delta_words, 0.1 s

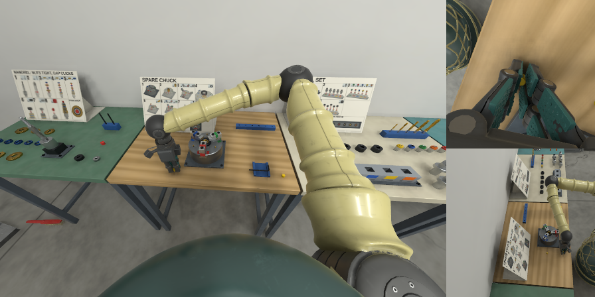R -226 546 422, -1 100 0, -14 0 99, 8. Base. Head -15 45. Camera 1427, 0 71 71, 100 0 0

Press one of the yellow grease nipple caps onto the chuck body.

R right 1 up 10 away 1 close 8 B500500500 E501500
